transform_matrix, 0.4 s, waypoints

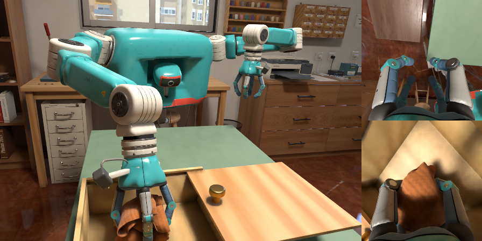R 702 -362 36, 35 -8 -93, -90 26 -36, 42, tips 0 -30 123, 24 0 123, 0 25 123, -24 0 123. L 345 213 140, 0 1 -100, 53 -85 -1, 47, tips 0 30 123, 30 0 123, 0 -30 123, -30 0 123. Base. Camera 1033 -509 362, -80 50 -33, 52 85 5
right matrix: -0.273 -0.895 0.352 0.702 -0.962 0.264 -0.075 -0.362 -0.025 -0.359 -0.933 0.036; gripper: 0.042; thumb: 0.000 -0.030 0.123; index: 0.024 0.000 0.123; middle: 0.000 0.025 0.123; ring: -0.024 0.000 0.123
left matrix: 0.845 0.535 -0.003 0.345 0.535 -0.845 0.005 0.213 0.000 -0.006 -1.000 0.140; gripper: 0.047; thumb: 0.000 0.030 0.123; index: 0.030 0.000 0.123; middle: 0.000 -0.030 0.123; ring: -0.030 0.000 0.123
base: 0.000 0.000 0.000

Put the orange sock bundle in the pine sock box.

right matrix: -0.274 -0.895 0.353 0.701 -0.961 0.265 -0.075 -0.362 -0.026 -0.360 -0.933 0.038; gripper: 0.043; thumb: 0.000 -0.032 0.123; index: 0.026 0.000 0.123; middle: 0.000 0.027 0.123; ring: -0.026 0.000 0.123
left matrix: 0.845 0.535 -0.001 0.345 0.535 -0.845 0.007 0.213 0.003 -0.007 -1.000 0.141
base: 0.000 0.000 -0.001
